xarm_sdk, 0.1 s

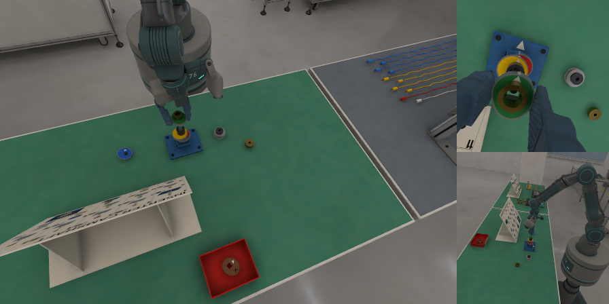R 437 -207 173, 2 10 -100, 30 95 10, 42. Base. Camera 828 -401 746, -33 34 -88, 62 78 7
arm.set_servo_cartesian([436.5, -206.6, 172.8, 174.4, -0.5, 162.5])
arm.set_gripper_position(394)
base.move(0.0, 0.0, 0.0)

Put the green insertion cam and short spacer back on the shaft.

arm.set_servo_cartesian([435.5, -206.8, 152.4, 174.6, -0.1, 163.0])
arm.set_gripper_position(304)
base.move(0.2, 0.0, 0.0)
